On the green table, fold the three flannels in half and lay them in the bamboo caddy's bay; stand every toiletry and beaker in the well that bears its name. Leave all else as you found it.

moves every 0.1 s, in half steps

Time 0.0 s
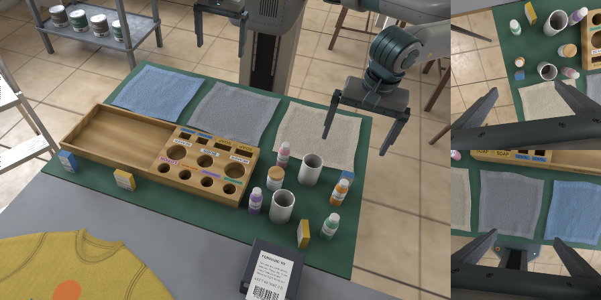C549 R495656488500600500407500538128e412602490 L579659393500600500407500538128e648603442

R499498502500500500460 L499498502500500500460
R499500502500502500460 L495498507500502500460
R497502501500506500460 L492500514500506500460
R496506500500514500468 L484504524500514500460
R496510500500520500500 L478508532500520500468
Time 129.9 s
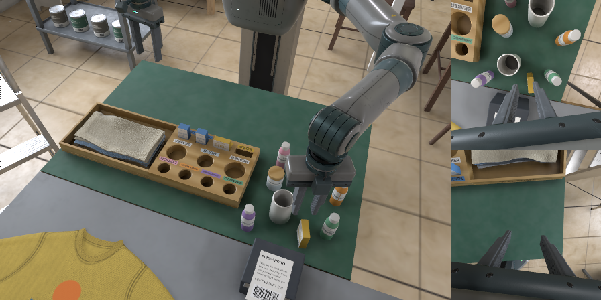C549 R437666493500600500416500554066e373610547 L547677354500600500600500500032e599610422

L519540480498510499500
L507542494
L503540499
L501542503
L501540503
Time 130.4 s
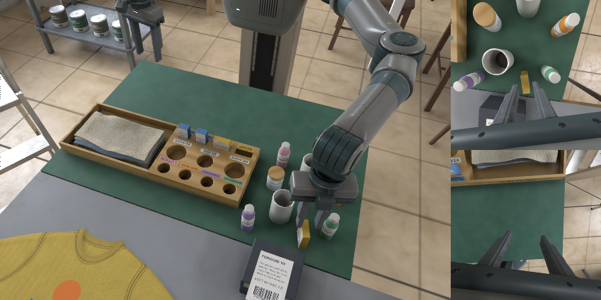C549 R437666493500600500416500554066e373610547 L550686352500600500600500495032e598615422

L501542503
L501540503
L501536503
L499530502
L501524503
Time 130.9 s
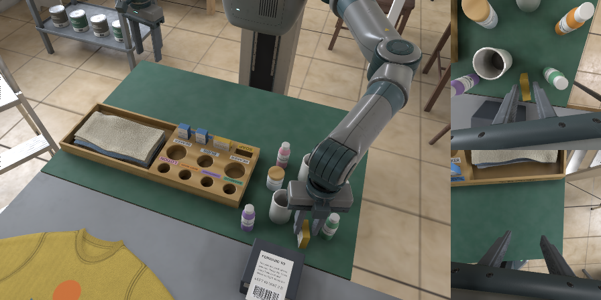C549 R437666493500600500416500554066e373610547 L550694352500600500600500495032e598620422

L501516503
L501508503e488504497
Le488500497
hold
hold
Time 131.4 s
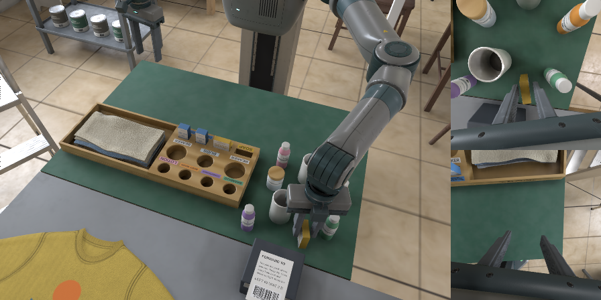C549 R437666493500600500416500554066e373610547 L550697352501600500600499495032e598621422

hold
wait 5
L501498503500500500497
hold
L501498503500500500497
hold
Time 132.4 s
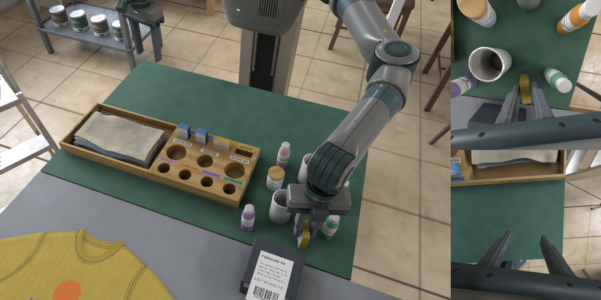C549 R437666493500600500416500554066e373610547 L549697352500600500600500495026e598621422

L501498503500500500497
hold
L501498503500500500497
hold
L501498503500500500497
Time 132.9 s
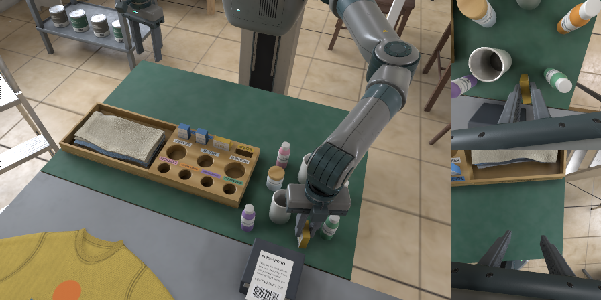C549 R437666493500600500416500554066e373610547 L549697352501600500600499495020e598621422

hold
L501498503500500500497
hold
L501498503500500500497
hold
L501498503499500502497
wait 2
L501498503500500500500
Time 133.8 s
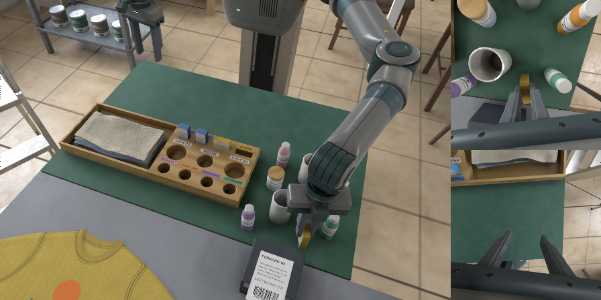C549 R437666493500600500416500554066e373610547 L549697352500600500600500495017e598621422

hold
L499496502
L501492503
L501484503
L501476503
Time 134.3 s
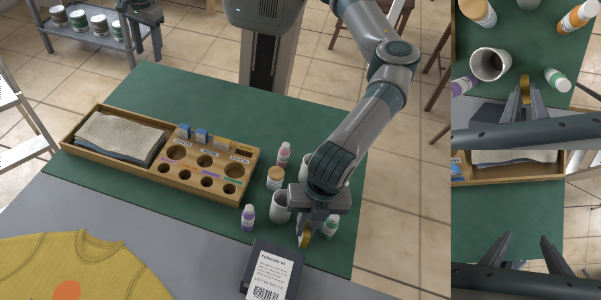C549 R437666493500600500416500554066e373610547 L549696352500600500600500495017e598620422

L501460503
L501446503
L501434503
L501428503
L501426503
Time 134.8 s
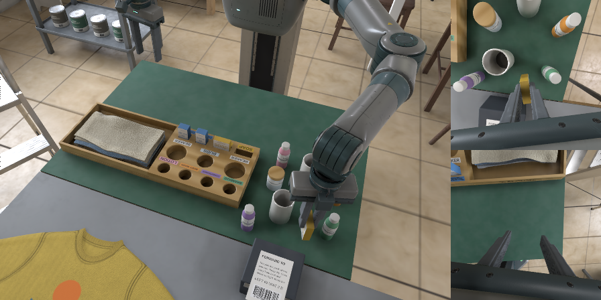C549 R437666493500600500416500554066e373610547 L549684352500600500600500495017e599615422

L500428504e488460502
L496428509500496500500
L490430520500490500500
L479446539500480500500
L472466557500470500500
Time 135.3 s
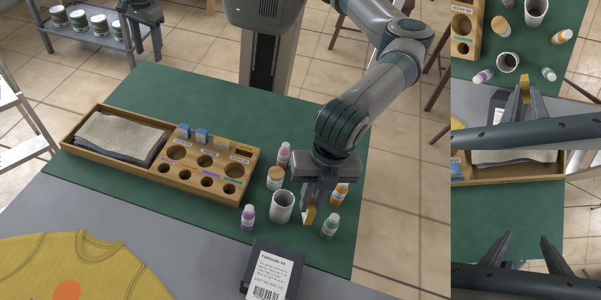C549 R437666493500600500416500554066e373610547 L547671356500600500600500502017e600607423

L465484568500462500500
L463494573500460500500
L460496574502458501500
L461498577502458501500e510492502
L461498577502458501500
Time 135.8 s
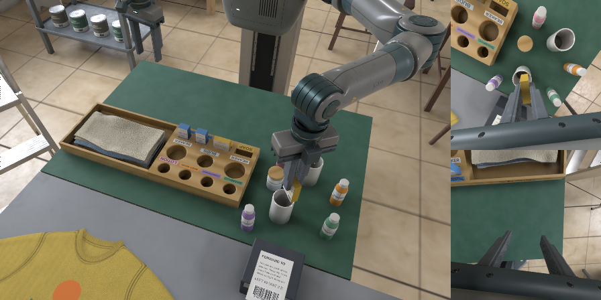C549 R437666493500600500416500554066e373610547 L539670370500600499595500532017e605606424

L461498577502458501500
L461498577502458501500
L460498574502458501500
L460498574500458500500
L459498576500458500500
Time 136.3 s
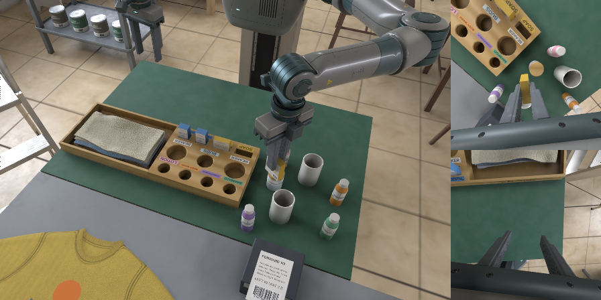C549 R437666493500600500416500554066e373610547 L530670386500600499581500559017e607604424

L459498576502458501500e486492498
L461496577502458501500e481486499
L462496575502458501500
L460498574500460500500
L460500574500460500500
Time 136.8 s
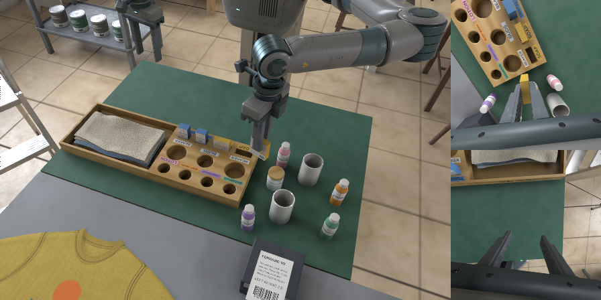C549 R437666493500600500416500554066e373610547 L522670401500600499560500580017e604602424

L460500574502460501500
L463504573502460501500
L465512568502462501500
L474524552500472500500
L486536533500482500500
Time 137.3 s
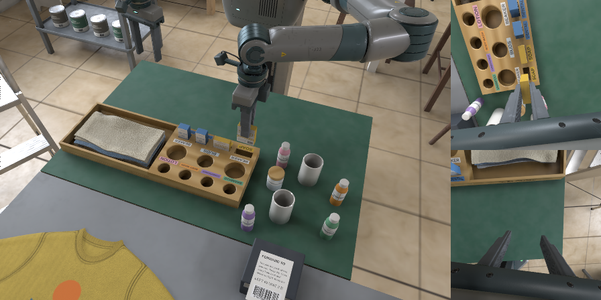C549 R437666493500600500416500554066e373610547 L514673414500600499537501593017e599601424

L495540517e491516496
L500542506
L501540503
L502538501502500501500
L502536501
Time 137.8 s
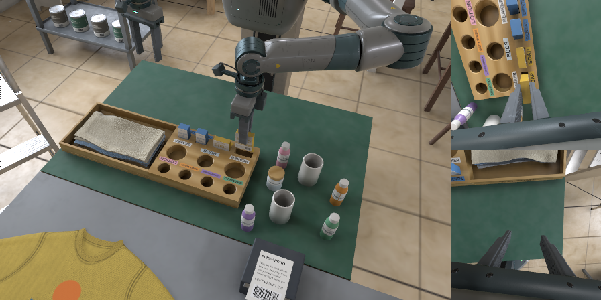C549 R437666493500600500416500554066e373610547 L514681416501600500535500594017e598605423

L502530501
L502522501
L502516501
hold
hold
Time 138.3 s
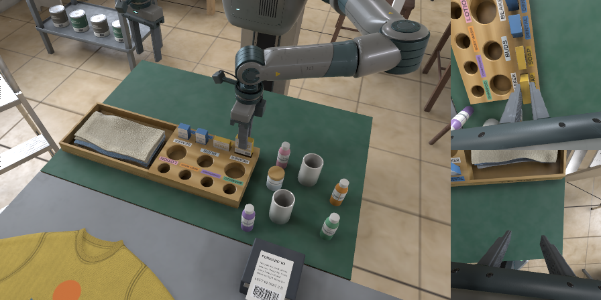C549 R437666493500600500416500554066e373610547 L514686416500600500535500594017e598608423

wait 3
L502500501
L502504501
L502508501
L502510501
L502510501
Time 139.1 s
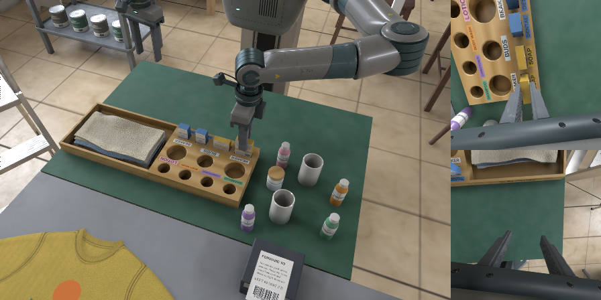C549 R437666493500600500416500554066e373610547 L514688415500600500535500594017e598609422

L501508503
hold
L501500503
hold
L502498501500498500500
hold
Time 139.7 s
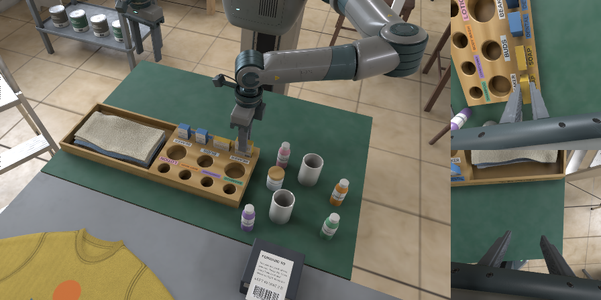C549 R437666493500600500416500554066e373610547 L514689415500600500535500594017e598610422

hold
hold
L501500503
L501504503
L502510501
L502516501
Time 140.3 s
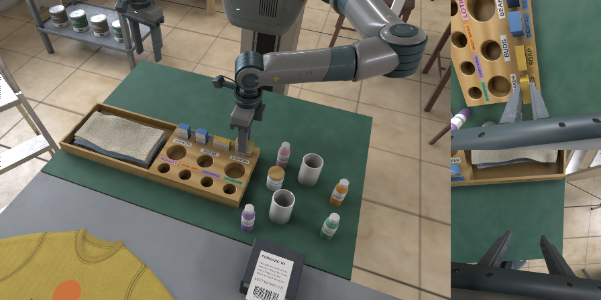C549 R437666493500600500416500554066e373610547 L514690415500600500534500594017e597610422

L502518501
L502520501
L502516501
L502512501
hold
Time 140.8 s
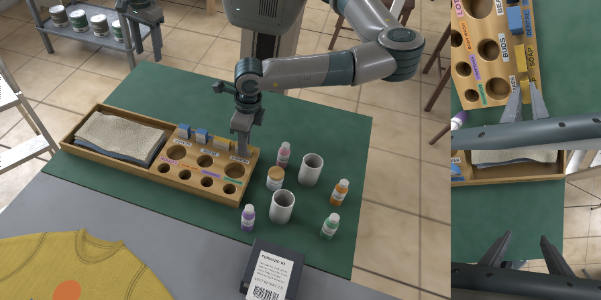C549 R437666493500600500416500554066e373610547 L514694415501600500534500594017e597613422

hold
hold
hold
L501498503500500500528
hold
hold
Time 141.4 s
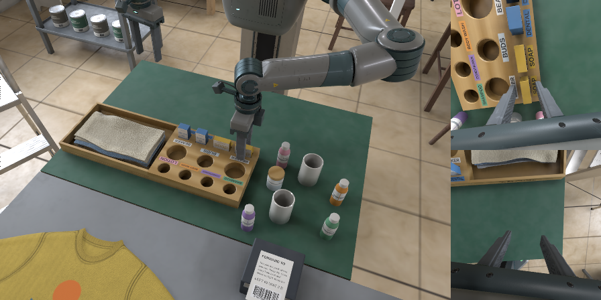C549 R437666493500600500416500554066e373610547 L514694415501600500534500594045e597613422

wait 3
L502492501
L502484501
L502470501e497480501
L502460501
L502448501
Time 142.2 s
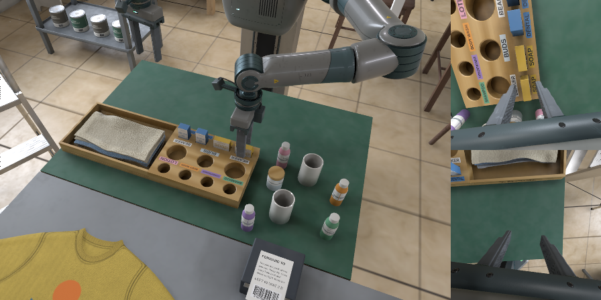C549 R437666493500600500416500554066e373610547 L513690415500600500534500594045e597610422

L504440502
L506434500
L515434500
L539448499
L567464496
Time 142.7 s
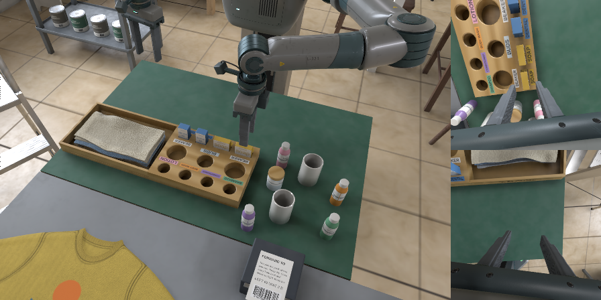C549 R437666493500600500416500554066e373610547 L516678415500600500534500594045e600604423

L589480494e583494515
L601490492e594498520
L603496491e592498523
L601500492500500500500
L580506495
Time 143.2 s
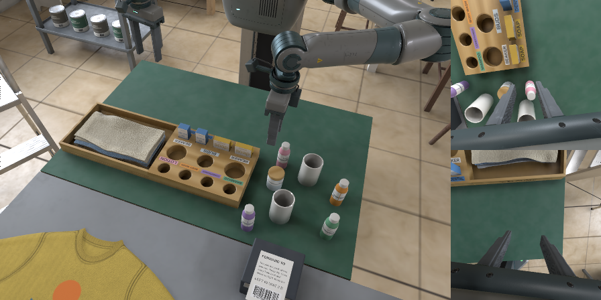C549 R437666493500600500416500554066e373610547 L535675413500600500534500594045e619603428

L558514496
L531518498
L515518500
hold
hold
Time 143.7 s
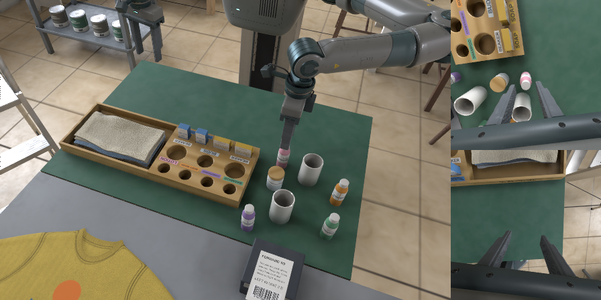C549 R437666493500600500416500554066e373610547 L543679413500600500534500594045e626605430

L501500503
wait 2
L499504502
L501510503
L502520501
L502526501
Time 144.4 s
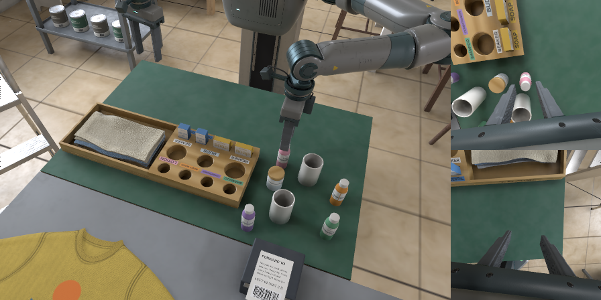C549 R437666493500600500416500554066e373610547 L543681413500600500534500594045e626606430

L502536501
L500544500
L499548502
L499548502
L501544503
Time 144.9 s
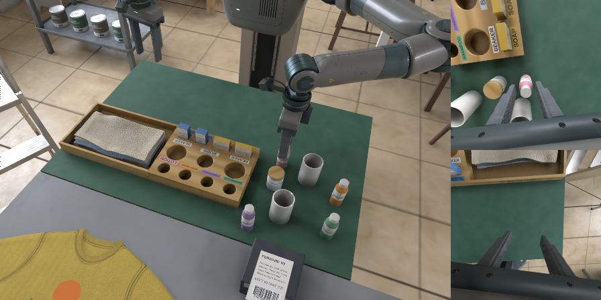C549 R437666493500600500416500554066e373610547 L543690413500600500534500594045e625611429

L501538503
L502530501e493508497
L502522501e494506498
hold
L499504502
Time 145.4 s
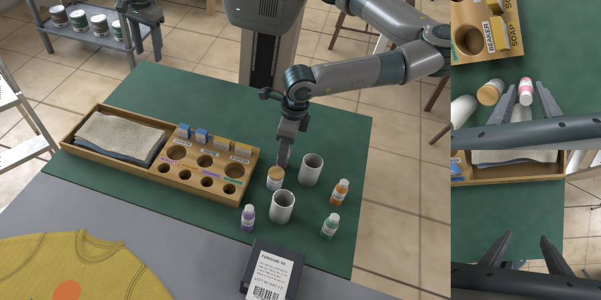C549 R437666493500600500416500554066e373610547 L543696412500600500534500594045e625614429

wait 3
L502498501500500500497
hold
hold
L501498503
hold
hold
